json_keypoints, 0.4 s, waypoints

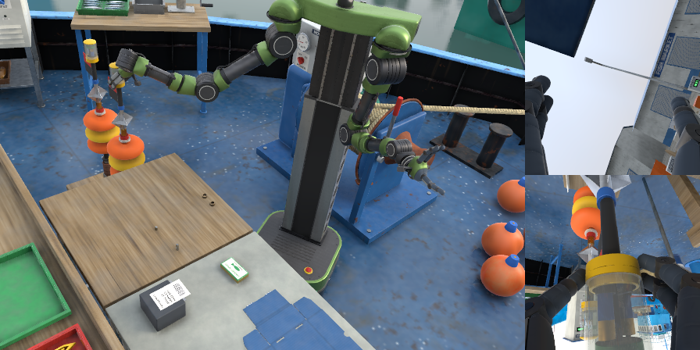R 336 -879 1156, -6 -62 -78, 99 -12 2, 52, tips 0 -34 145, 12 35 147, -12 34 147. L 404 522 1298, 59 55 58, 43 40 -81, 126, tips 0 75 145, 12 -74 147, -12 -74 147. Base. Camera 1775 413 2178, -73 -28 -63, -43 90 10
{"right": {"points": [343.4, -804.0, 1249.7, 300.2, -874.2, 1155.4, 371.6, -883.2, 1156.8], "thumb": [0.0, -34.4, 145.1], "index": [11.5, 34.8, 147.0], "middle": [-11.5, 34.3, 147.3]}, "left": {"points": [332.5, 456.0, 1227.5, 434.8, 551.7, 1238.5, 372.6, 493.1, 1357.0], "thumb": [0.0, 75.2, 145.4], "index": [11.5, -74.1, 146.5], "middle": [-11.5, -74.1, 146.5]}, "base": [0.0, 0.0, 0.000]}

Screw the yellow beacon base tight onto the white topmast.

{"right": {"points": [348.8, -803.8, 1251.8, 295.6, -869.4, 1157.4, 375.0, -885.6, 1158.7], "thumb": [0.0, -38.4, 145.1], "index": [11.5, 38.9, 146.9], "middle": [-11.5, 38.3, 147.2]}, "left": {"points": [330.6, 456.0, 1228.9, 433.5, 551.2, 1238.5, 371.7, 493.8, 1357.8]}, "base": [0.2, -0.1, 0.001]}
